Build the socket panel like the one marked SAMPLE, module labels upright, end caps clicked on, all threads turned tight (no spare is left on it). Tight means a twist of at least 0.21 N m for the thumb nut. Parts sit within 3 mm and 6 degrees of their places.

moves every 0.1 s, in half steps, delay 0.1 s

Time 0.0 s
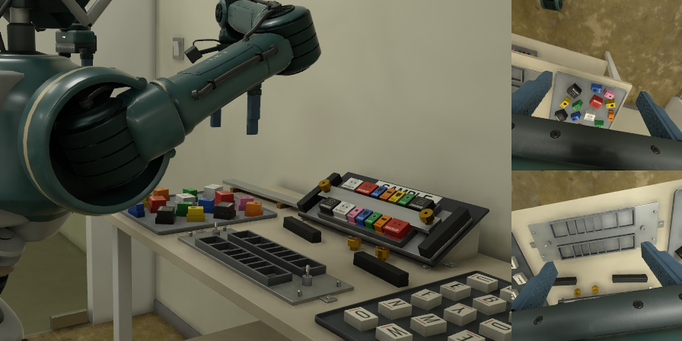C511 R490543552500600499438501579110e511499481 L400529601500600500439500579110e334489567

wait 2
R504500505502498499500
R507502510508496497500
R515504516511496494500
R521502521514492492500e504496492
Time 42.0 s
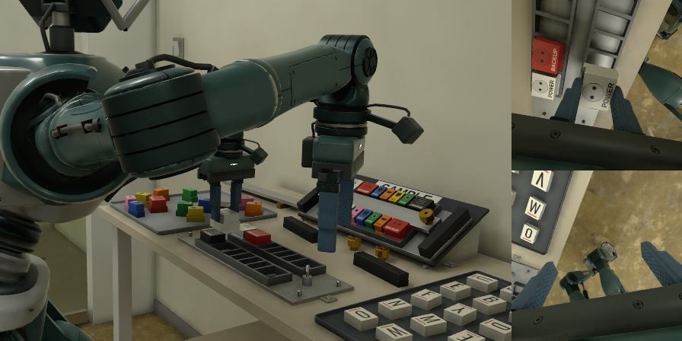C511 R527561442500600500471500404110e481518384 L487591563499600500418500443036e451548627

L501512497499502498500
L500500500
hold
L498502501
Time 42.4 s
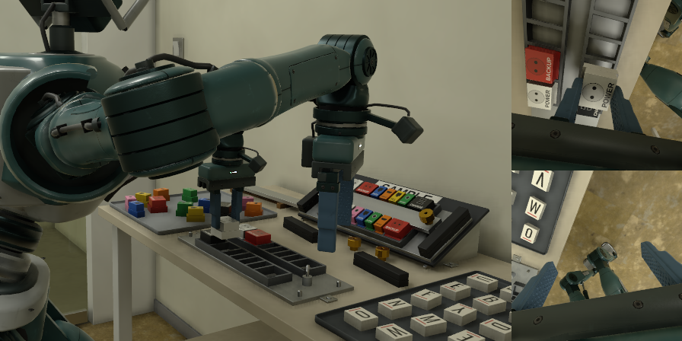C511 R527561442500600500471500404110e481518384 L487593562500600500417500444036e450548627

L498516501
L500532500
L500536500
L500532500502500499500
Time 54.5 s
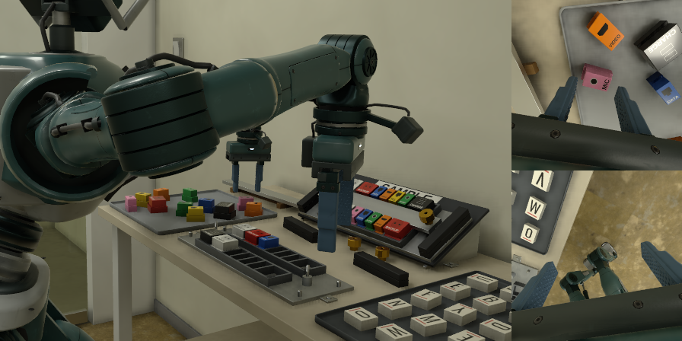C511 R527561442500600500471500404110e481518384 L496596657500600500404500471050e424541637

hold
hold
L498516501500506500500
L499532503500512500500
L499542503
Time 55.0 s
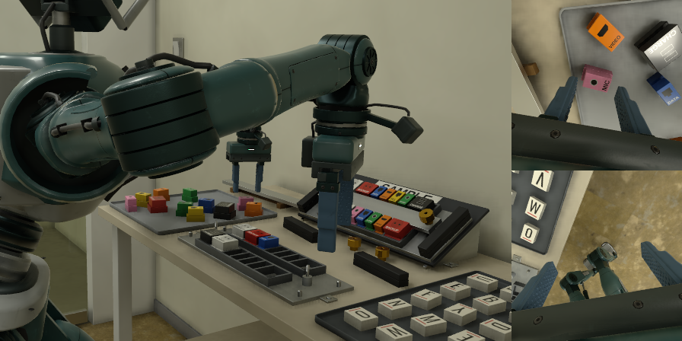C511 R527561442500600500471500404110e481518384 L496598658500600500403500474050e424542637

L500536500
L500522500
L500508500
hold
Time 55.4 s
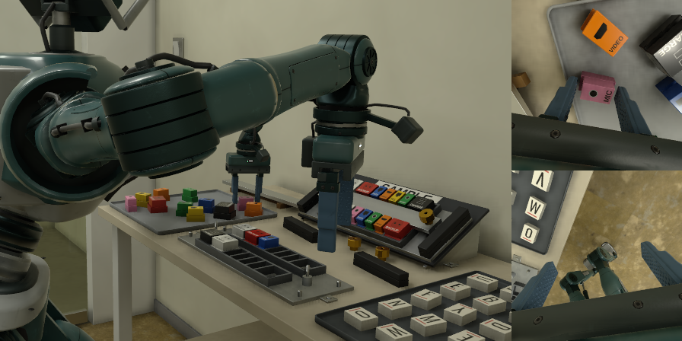C511 R527561442500600500471500404110e481518384 L496604658500600500403500477050e424544637

L500500500500500500476
hold
hold
hold
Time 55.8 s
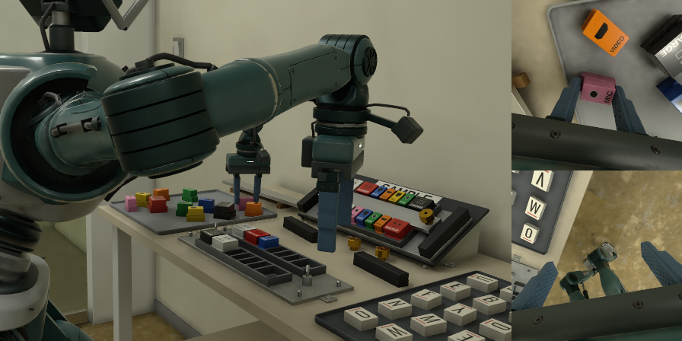C511 R527561442500600500471500404110e481518384 L496604658500600501403500477037e424544637

hold
hold
L500474500
L499446498
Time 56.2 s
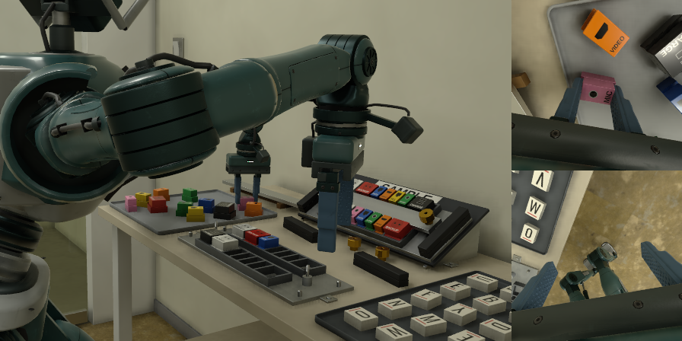C511 R527561442500600500471500404110e481518384 L496602658500600500403500477036e424543637

L501420490
L499416475500498500500
L499436438500494500500
L497468403500490500500
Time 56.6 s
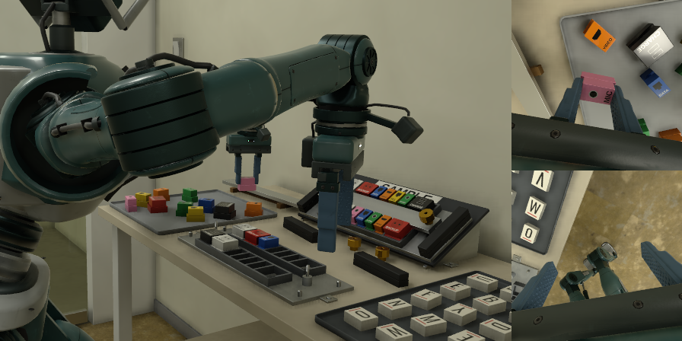C511 R527561442500600500471500404110e481518384 L496587652500600501403500475036e423539638

L497492382498488501500e488492502
L496498376498486501500
L496500376500486500500
L496500376499488498500
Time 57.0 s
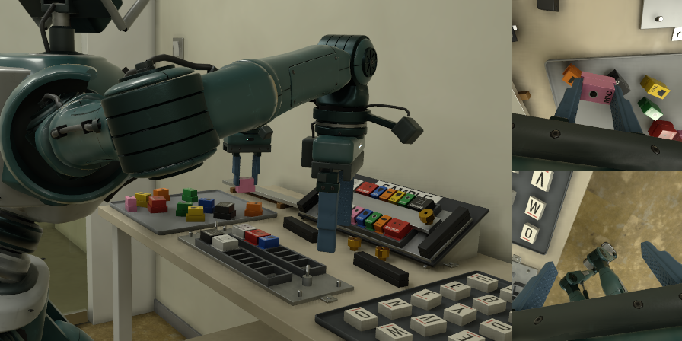C511 R527561442500600500471500404110e481518384 L495586627500600501406500466036e422539638

L496502376497488499500
L496502376498488501500
L496500376500488500500
L496500376500486500500
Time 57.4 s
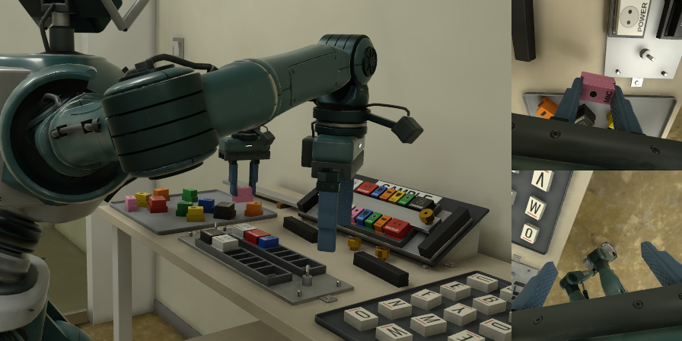C511 R527561442500600500471500404110e481518384 L494586601500600501409500458036e429541636

L496500376498486501500
L497500377498488501500
L497500377499488498500e583514464
L495500378499486498500
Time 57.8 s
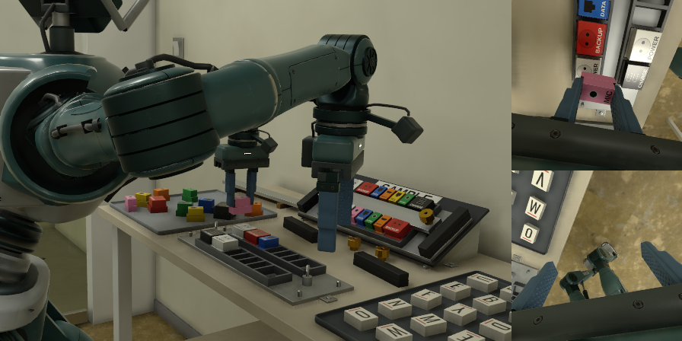C511 R527561442500600500471499404110e481518384 L493586576500600500413500450036e445545631

L494506386500488500500
L495516399500490500500e576500452
L497528435500492500500e547496469
L498534469
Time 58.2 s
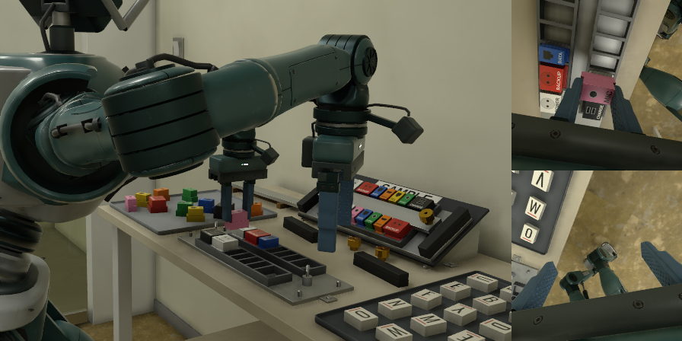C511 R527561442500600500471500404110e481518384 L492589555500600501417501444036e460546621

L499526491
hold
L500502500
hold
L501504502
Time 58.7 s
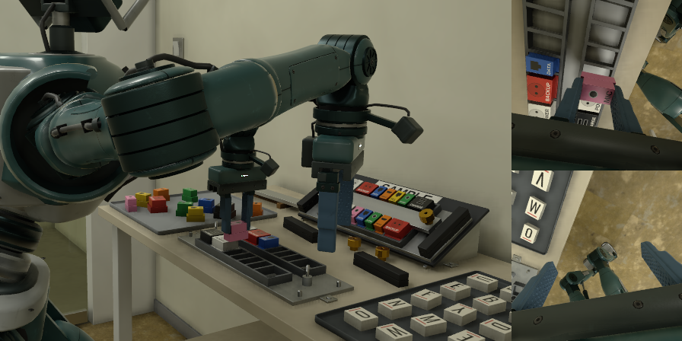C511 R527561442500600500471500404110e481518384 L492592554500600500418500443036e460548621

L501518502
L500534500499500498500
L500538500
L500534500
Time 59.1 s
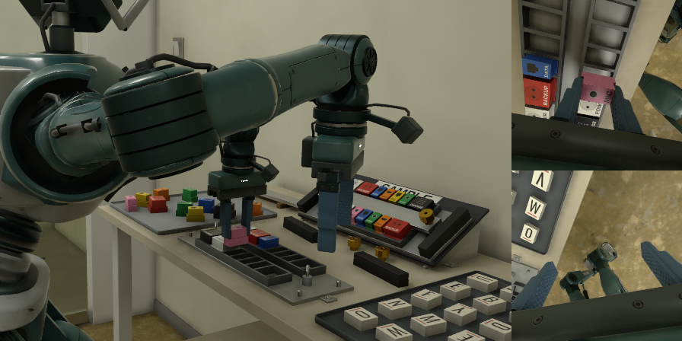C511 R527561442500600500471500404110e481518384 L492597554500600500418500443036e459551621

L500530500
L500528500
L500518500
hold
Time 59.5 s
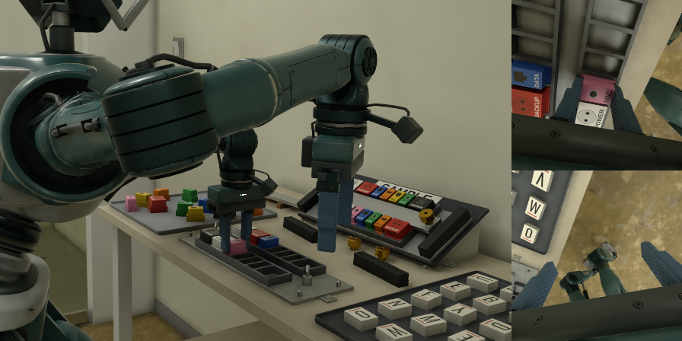C511 R527561442500600500471500404110e481518384 L493603554501600500418500443036e458553621

hold
L500502500500500500511
hold
hold
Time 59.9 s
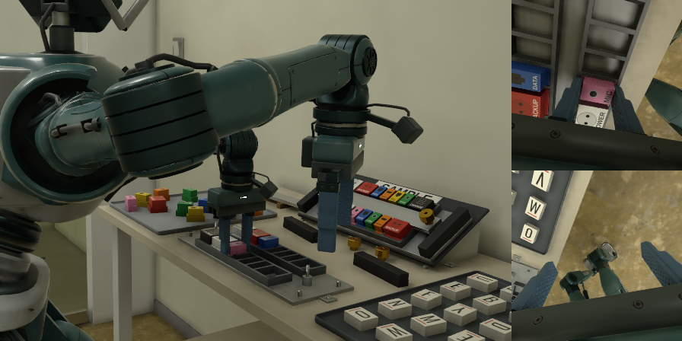C511 R527561442500600500471500404110e481518384 L493603554501600500418500443047e458553621

hold
L499486498
L499458498
L495436515
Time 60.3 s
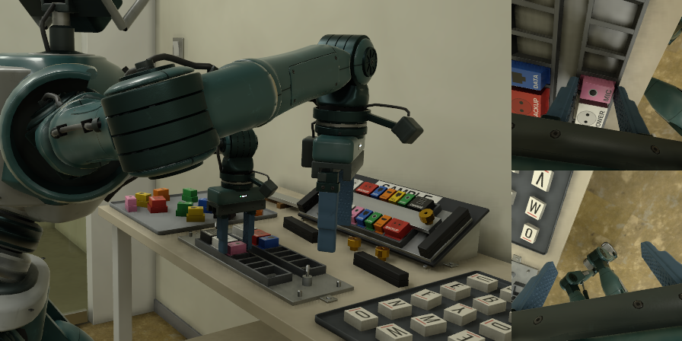C511 R527561442500600500471500404110e481518384 L492600554500600500418500443047e459552621

L482428545500498500500
L466444577500496500500
L454472600500494500500
L446494616501492502500
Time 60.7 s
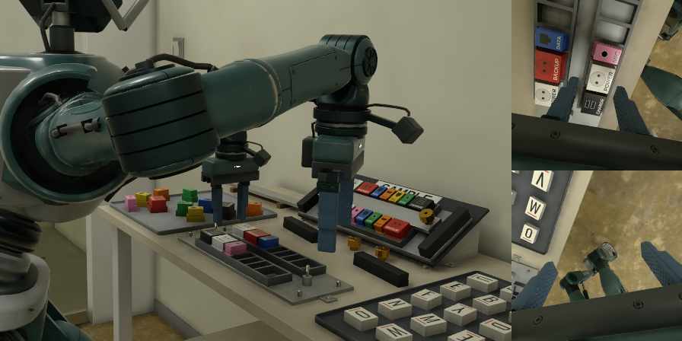C511 R527561442500600500471500404110e481518384 L486589568501600500419501441047e445545630

L443500622501492502500
L443500622501494502500
L444500620500494500500
L444502620500492500500
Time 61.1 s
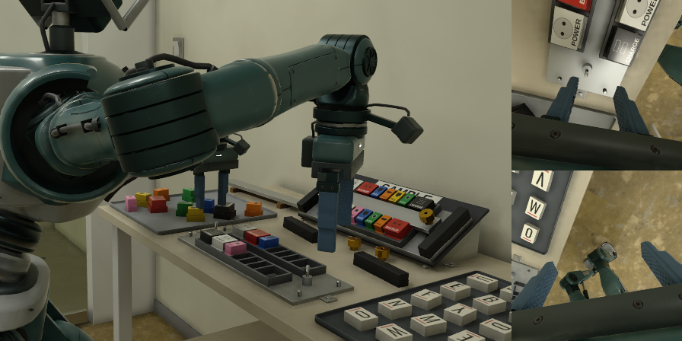C511 R527561442500600500471500404110e481518384 L475589593501600500422500437047e415537638

L443500622501492502500
L443500622501494502500
L445500621501494502500
L444500620501492502500e418472473
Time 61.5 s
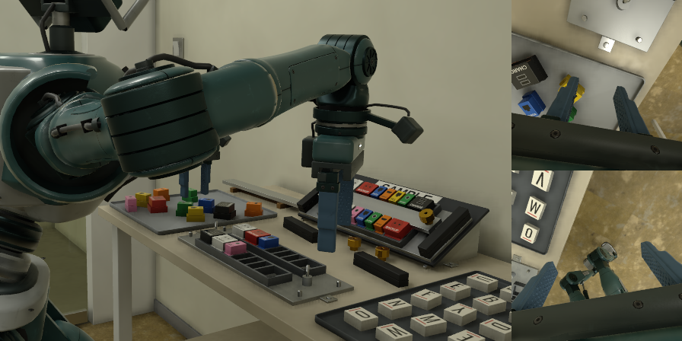C511 R527561442500600500471500404110e481518384 L463589618500600500425500434047e390528635

L444500620500492500500
L444500620500494500500
L442500621501494502500
L443500622501494502503
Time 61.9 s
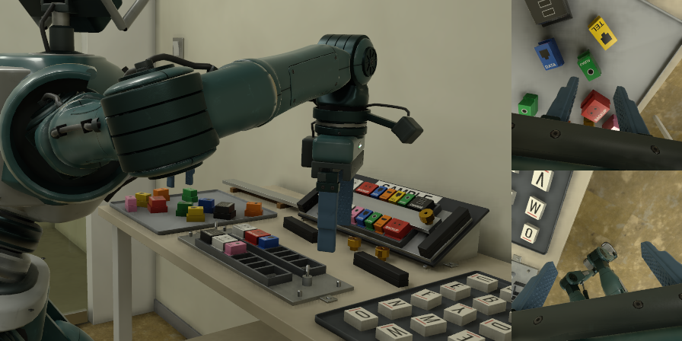C511 R527561442500600500471500404110e481518384 L451589643500600500429500430047e378523629

L445500621500494500500e483498491
L448504615500494500500e494502497
L450510609501494502500e504506502
L461522585501494502500
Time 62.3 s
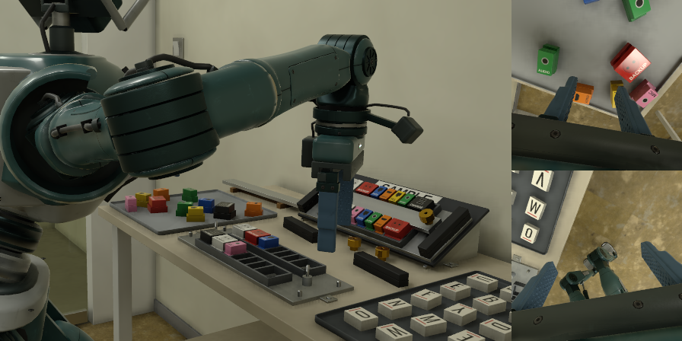C511 R527561442500600500471500404110e481518384 L440590667500600499432499426050e377523629

L478536550
L492536518
L499520505
hold
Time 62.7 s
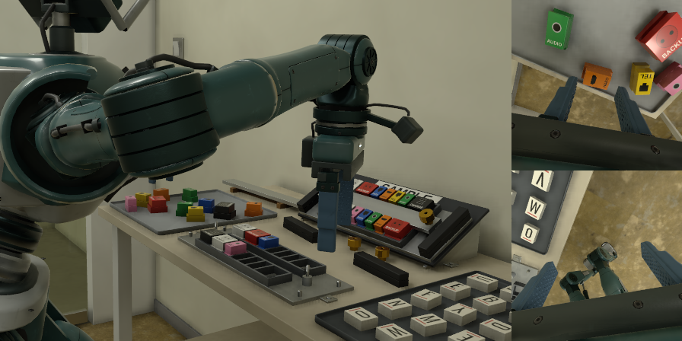C511 R527561442500600500471500404110e481518384 L437596674500600499433500425050e379524630

hold
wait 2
L502516499500506500500
L501534497500510500500
L501542497
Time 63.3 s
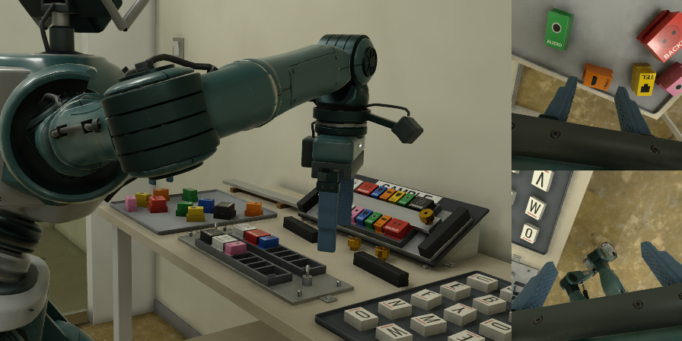C511 R527561442500600500471500404110e481518384 L437598674500600500431500427050e380524630

L500536500
L500522500
hold
hold
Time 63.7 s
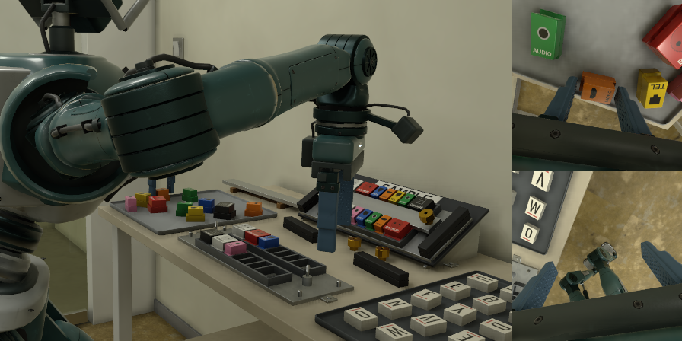C511 R527561442500600500471500404110e481518384 L437604674500600500430500428050e381525631

L500498500500500500476
hold
hold
hold
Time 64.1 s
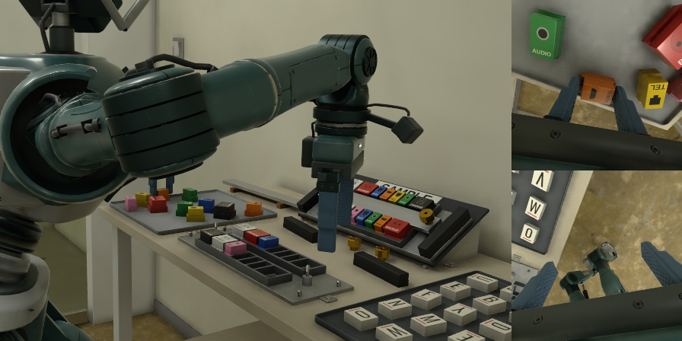C511 R527561442500600500471500404110e481518384 L437604674500600500430500428037e381525631

hold
hold
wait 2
L500474500
L502444499
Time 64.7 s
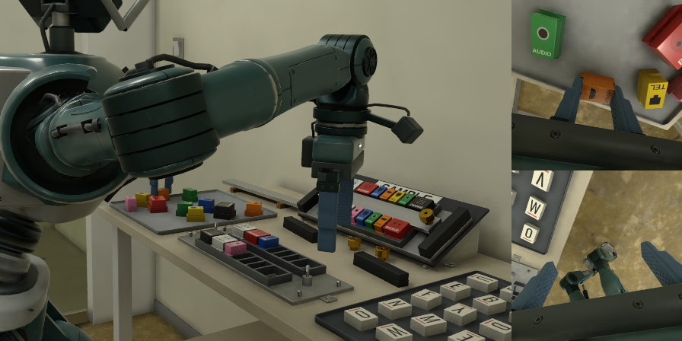C511 R527561442500600500471500404110e481518384 L437602674500600500430500428036e380525631

L507418489
L519414473500502500500e483496491
L541440442500504500500e491504496
L560472412500504500500
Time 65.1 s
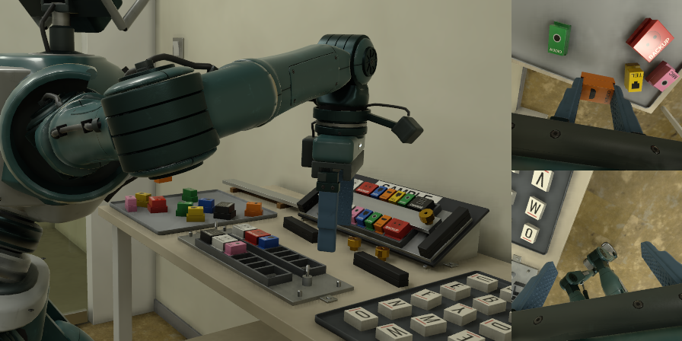C511 R527561442500600500471500404110e481518384 L441586668500600500429500429036e377524629

L571496395500506500500
L572500392500506500500
L574502391
L574500391497504499500
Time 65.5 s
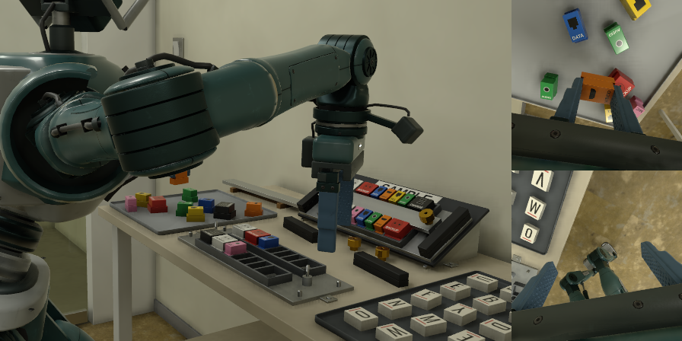C511 R527561442500600500471500404110e481518384 L456586646500600501427500432036e383525632

L572502392497506499500
L570500393500506500500
L573500394500506500500
L573500394500506500500
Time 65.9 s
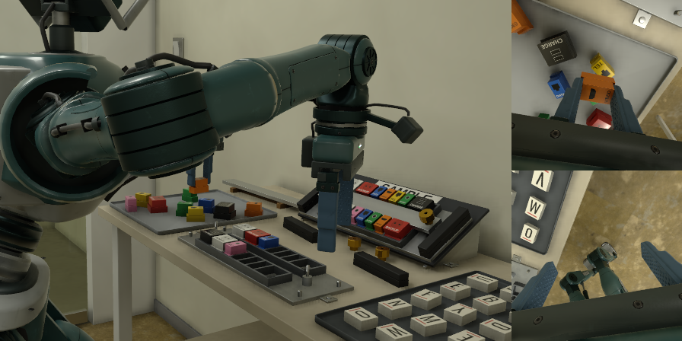C511 R527561442500600500471500404110e481518384 L471586623500600500424500435036e397531637

L572502392499506498500
L573500394499504498500e613534504
L573500394500504500500
L573500394500506500500
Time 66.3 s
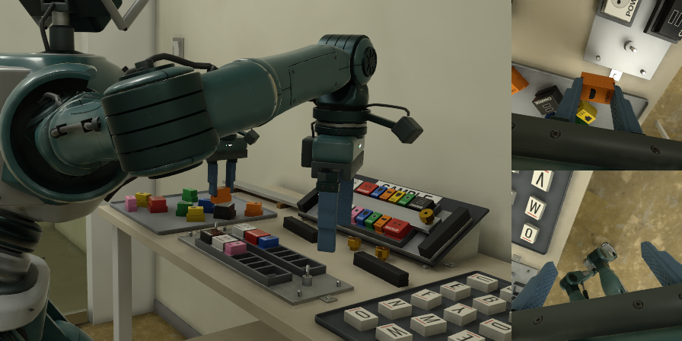C511 R527561442500600500471500404110e481518384 L486586601500600500422500438036e421538638

L570502393500506500500
L570500393499506498500
L572500392
L572500392499504498500
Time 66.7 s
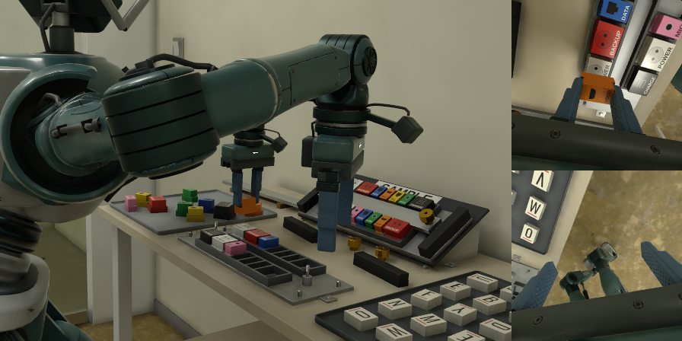C511 R527561442500600500471500404110e481518384 L501586579500600500420500441036e447544630

L566506398500506500500e605508433
L560514411500506500500e584504438
L541528439
L520538470499502498500
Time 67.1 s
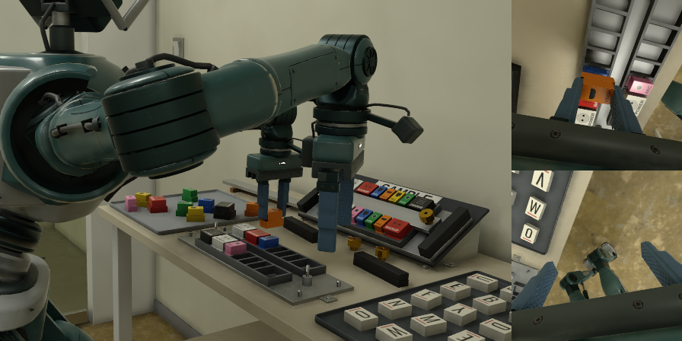C511 R527561442500600500471500404110e481518384 L513589561499600500418499443036e465546617

L504528491
L501512497
hold
hold
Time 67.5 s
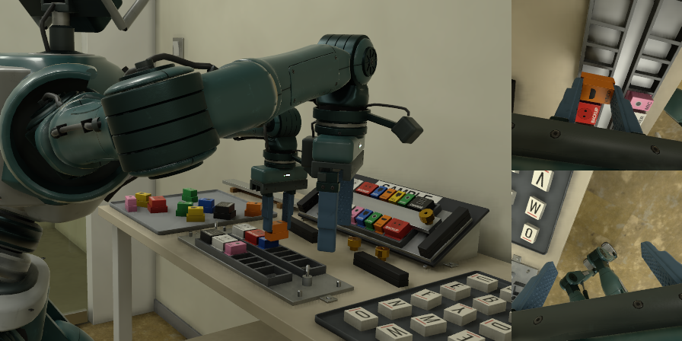C511 R527561442500600500471500404110e481518384 L513592560500600500417500444036e465547616

L501516502
L501534502
L501540502
L500534500499500498500
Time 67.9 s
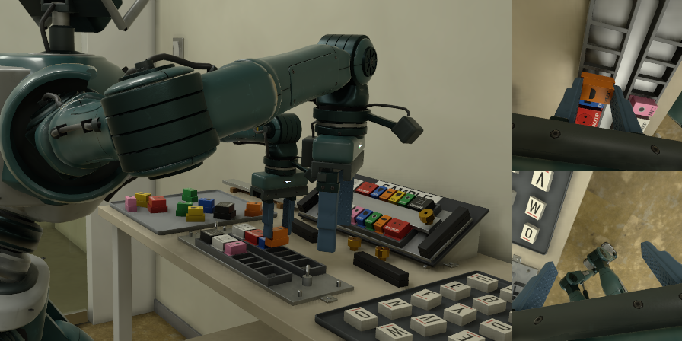C511 R527561442500600500471500404110e481518384 L514598560500600500417500444036e465550616

L500530500
L498528501
L500518500
hold
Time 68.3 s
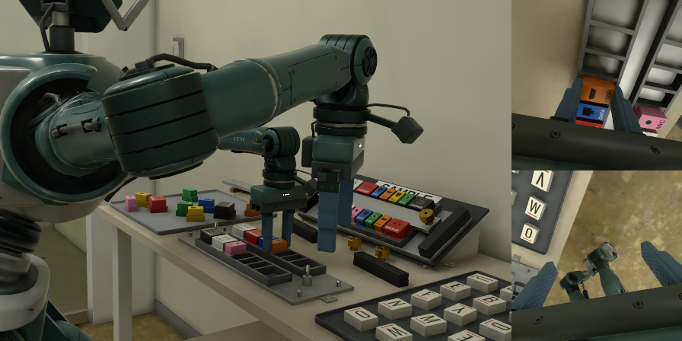C511 R527561442500600500471500404110e481518384 L514602560501600499417500444036e464552616

hold
hold
L500506500500500500511
hold
hold
